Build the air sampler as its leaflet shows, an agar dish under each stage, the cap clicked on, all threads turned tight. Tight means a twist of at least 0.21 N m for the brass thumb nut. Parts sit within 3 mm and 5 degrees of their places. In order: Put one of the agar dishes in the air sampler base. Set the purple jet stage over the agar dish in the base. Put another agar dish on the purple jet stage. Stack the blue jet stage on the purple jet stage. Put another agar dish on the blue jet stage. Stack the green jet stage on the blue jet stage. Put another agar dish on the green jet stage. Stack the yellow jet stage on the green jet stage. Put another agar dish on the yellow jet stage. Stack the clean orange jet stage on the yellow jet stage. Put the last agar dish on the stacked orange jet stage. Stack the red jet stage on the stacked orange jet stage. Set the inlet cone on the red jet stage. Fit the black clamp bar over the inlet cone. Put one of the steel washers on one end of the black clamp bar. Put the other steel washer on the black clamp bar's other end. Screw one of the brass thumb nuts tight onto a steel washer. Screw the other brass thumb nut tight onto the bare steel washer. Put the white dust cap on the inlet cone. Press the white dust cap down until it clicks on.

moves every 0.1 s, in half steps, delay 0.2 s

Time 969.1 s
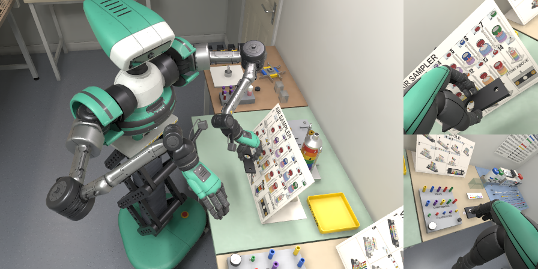C546 R508697375499600501580501440096t515488623i521606624m504606625r487607622l472604602e417689369 L551744453505600500401505491030t515480624i524436626m506433626r490457556l478458551e554678528

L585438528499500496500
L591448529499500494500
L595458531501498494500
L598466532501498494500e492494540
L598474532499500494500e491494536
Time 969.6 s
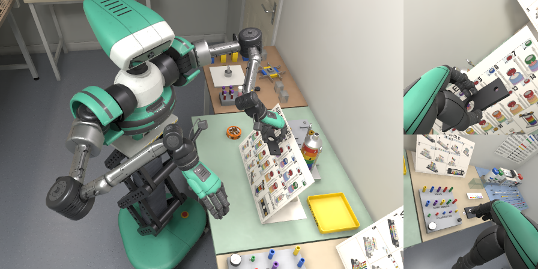C546 R508696375499600501580501440096t515488623i521606624m504606625r487607622l472604602e417688369 L575724462509600501401509491030t515480624i524436626m506433626r490457556l478458551e552673543

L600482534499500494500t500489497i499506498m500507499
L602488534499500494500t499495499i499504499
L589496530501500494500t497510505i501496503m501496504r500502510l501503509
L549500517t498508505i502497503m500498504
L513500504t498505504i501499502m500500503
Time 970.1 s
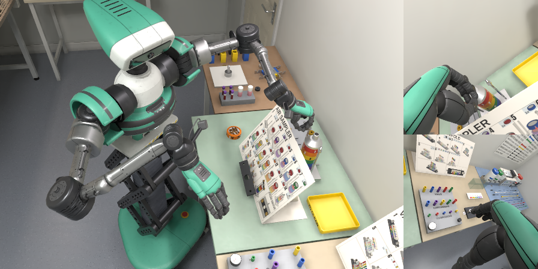C546 R508696376499600501580501440096t515488623i521606624m504606625r487607622l472604602e417688369 L603719471514599501401514490000t517459620i522447623m506448622r490458556l478458551e550673551

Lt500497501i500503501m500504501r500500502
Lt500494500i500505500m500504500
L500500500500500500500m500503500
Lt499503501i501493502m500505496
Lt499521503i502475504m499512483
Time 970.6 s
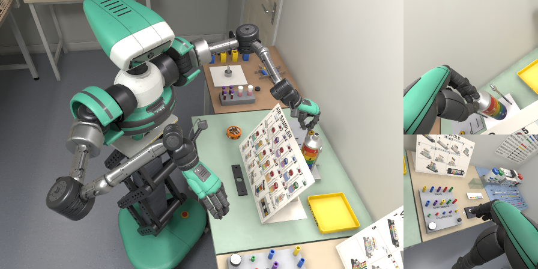C546 R508696375499600501580501440096t515488623i521606624m504606625r487607622l472604602e417688369 L606719472515599501402515490000t515462624i524448626m506448625r490459566l479461560e550673552

Lt500536502i498459501m499512464
L498498500t501539499i494459497m500503458
Lt501529496i492473495m501495470
Lt500518496i494486496
Li496495498m501498496
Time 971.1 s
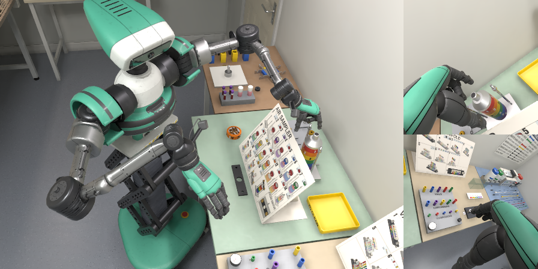C546 R508696375499600501580501440096t515488623i521606624m504606625r487607622l472604602e417688369 L606719473515599501402515490053t515500626i521403627m505460582r490459566l479461560e550673552

hold
hold
L490482499t500497501i499508502
L473468498500498502500t500491501i499513501
L445472494501498504500t500489501i500515497
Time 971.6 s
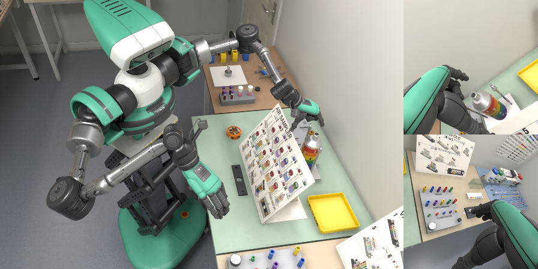C546 R508696375499600501580501440096t515488623i521606624m504606625r487607622l472604602e417688369 L606719473515599501402515490072t515512623i516395624m506457574r490459566l479461560e550673552

L418490490501496506500t500488500i500511493
L402504490499496506500t500490497i500511486
L395516489499496508500t500489491i501510486e501496494
L395528489499496508500t501488483i501504492e502492486
L399536488501496508500t501491486i501502496
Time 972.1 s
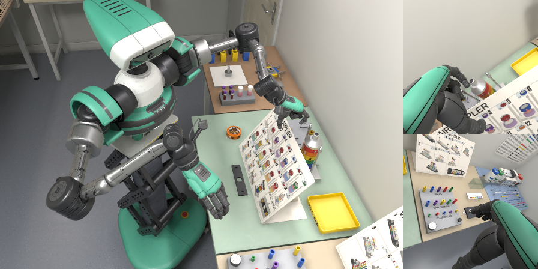C546 R508696375499600501580501440096t515488623i521606624m504606625r487607622l472604602e417688369 L587715470511599501401511487042t515495623i515419614m506457574r490459566l479461560e550672552

L404548492501496508500t500495500i501506497m500500499r500500499l500500499
L410560491499496508500t499502501i500501499m499500500r500501500l501500500
L418572492499496508500t500500497l501500500
L428580492501496506500r500500501
L441588494501496504500e510526460
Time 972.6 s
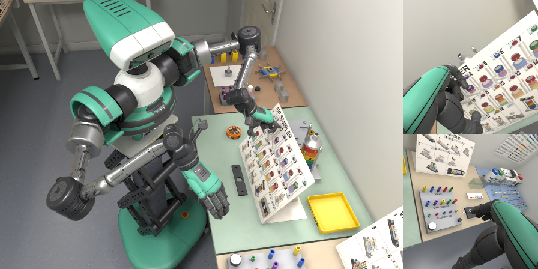C546 R508696375499600501580501440096t515488623i521606624m504606625r487607622l472604602e417689369 L561728467505600500401505484030t516485612i516425607m506457574r490460566l479461559e552673547

Re500502500 L449596495499498504500m501500500e509532462
L457600496499498504500e507540465
L465602497e505548465
L475604497500500502500e504548469
L482604499498500502500e500546472
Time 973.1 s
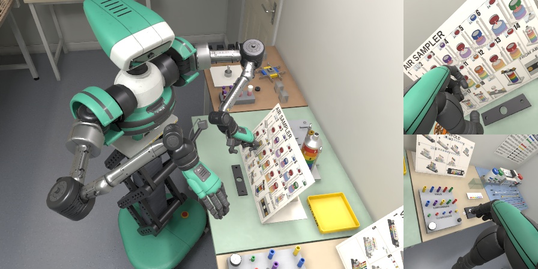C546 R508696375499600501580501440096t515488623i521606624m504606625r487607622l472604602e417689369 L547753465501600500402501481029t516484607i516423608m506457574r490460566l479461560e554681536

L488598500
L492586499
L496568501
L498548502
L500524502
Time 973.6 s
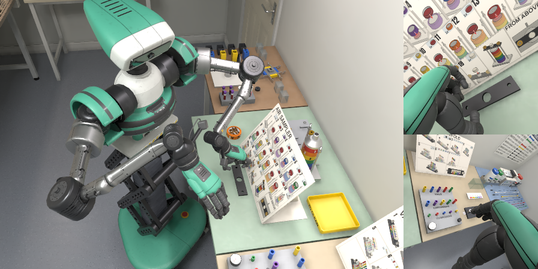C546 R508696375499600501580501440096t515488623i521606624m504606625r487607622l472604602e417689369 L543780465500600500402500481029t516484607i516423608m507457574r490460566l479461560e554695528

L500508500
hold
hold
L493522497500504500500e498506488
L489546493500508502500e495516479
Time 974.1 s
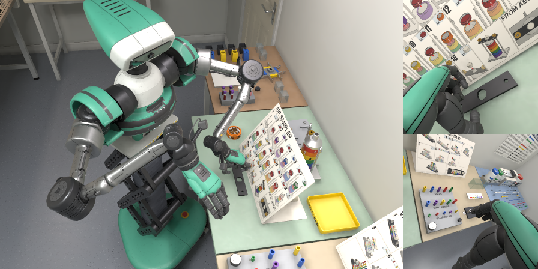C546 R508696375499600501580501440096t515488623i521606624m504606625r487607622l472604602e417689369 L543784465500600500402500481029t516484607i516423608m507457574r490460566l479461560e553698527

L489550493500510500500
L493540497
L496530499500504500500
L496520501
L494510499
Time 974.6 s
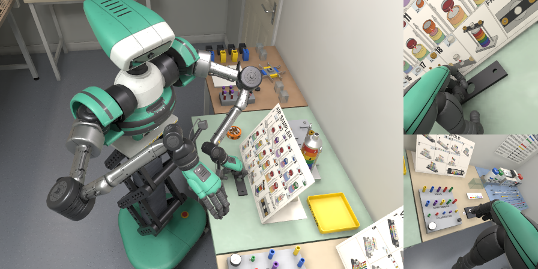C546 R508697375499600501580501440096t515488623i521606624m504606625r487607622l472604602e417689369 L541795463500600500401500487029t516484607i516423608m507457574r490460566l479461560e552703523

L486504498
L477500497
L471500496
L467500497
L469498496
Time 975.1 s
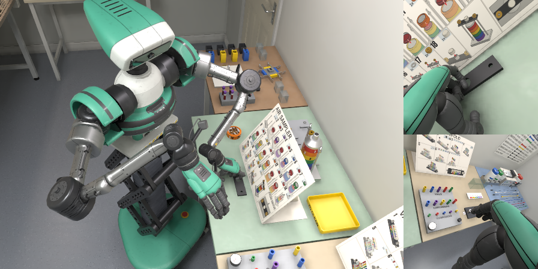C546 R508696375499600501580501440096t515488623i521606624m504606625r487607622l472604602e417689369 L538797463500600500401500487029t516484607i516423608m507457574r490460566l479461560e551705521

L482494499e498498488
L496488501
L510484501
L523484503
L539492505
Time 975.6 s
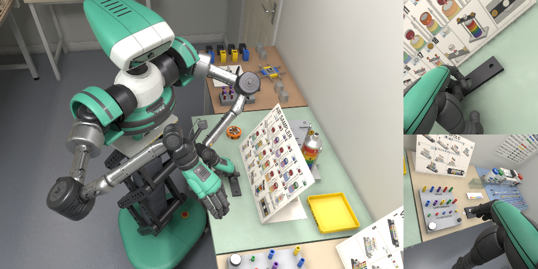C546 R508696375499600501580501440096t515488623i521606624m504606625r487607622l472604602e417689369 L532795462500600500401500487029t516484607i516423608m507457574r490460566l479461560e550706518

L547498505
L535500505
hold
hold
hold
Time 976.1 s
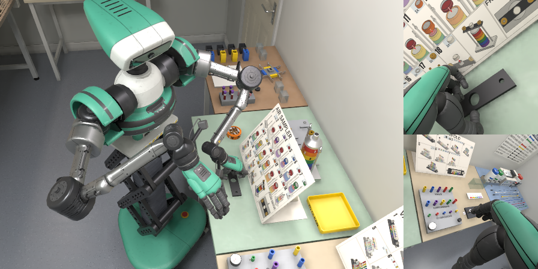C546 R508696376499600501580501440096t515488623i521606624m504606625r487607622l472604602e417689369 L541794464500600500401500487029t516484607i516423608m507457574r490460566l479461560e552703523

L501502504
L503506510
L503514508
L501518504
L500516500
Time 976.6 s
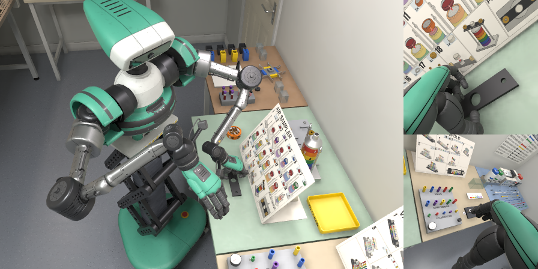C546 R508696375499600501580501440096t515488623i521606624m504606625r487607622l472604602e417689369 L541795464500600500401500487029t516484607i516423608m507457574r490460566l479461560e552703524

L500512500
L500508500
hold
hold
Lt500495499i500505500
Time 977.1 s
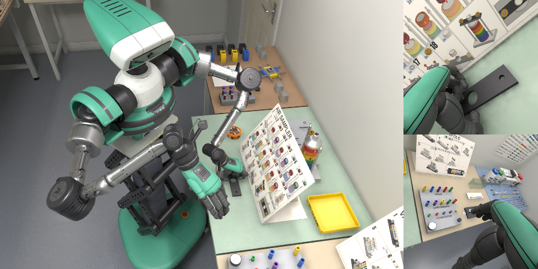C546 R508696375499600501580501440096t515488623i521606624m504606625r487607622l472604602e417689369 L542798465500600500401500487029t516484607i516423607m507457574r490460566l479461560e551705524

hold
Lt500495500
Li501505500
Lt500501500i500502500
Lt500498499i500504499m500500498r500500498l500500498
Lt501494498i501506498m500500497r500500497l500500497
Lt501493498m500500497r500500497
